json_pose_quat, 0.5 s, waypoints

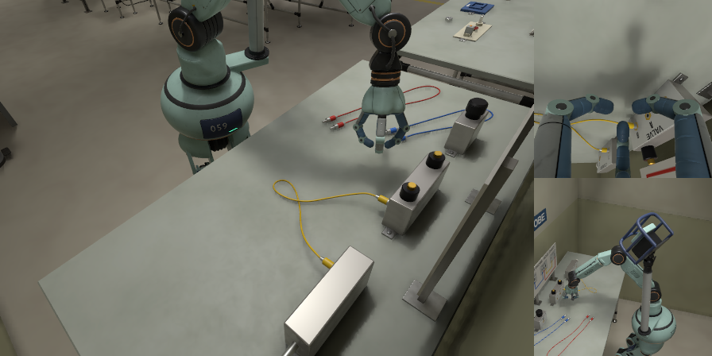R 518 252 934, 30 -13 -95, 92 32 24, 29, tips 0 -23 132, 19 11 133, -20 11 133. Camera 941 -205 1430, -66 26 -71, 42 90 -6
{"arm": {"position": [0.518, 0.252, 0.934], "rotation": [0.160, 0.582, 0.796, 0.037], "gripper": 0.029, "thumb": [0.000, -0.023, 0.132], "index": [0.019, 0.011, 0.133], "middle": [-0.020, 0.011, 0.133]}}

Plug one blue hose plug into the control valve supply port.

{"arm": {"position": [0.472, 0.327, 0.930], "rotation": [0.125, 0.816, 0.563, -0.030], "index": [0.020, 0.012, 0.132]}}
